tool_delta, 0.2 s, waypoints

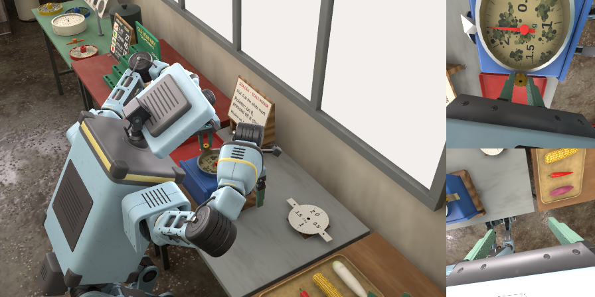R 55 1013 1072, 0 100 0, 50 0 -86, 110. L -94 1191 1529, 1 100 0, -94 1 -35, 24. Base. Camera 1397, -1 62 78, 100 2 0

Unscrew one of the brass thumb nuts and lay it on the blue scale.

R500500500 L500501501500500536512 B500500500
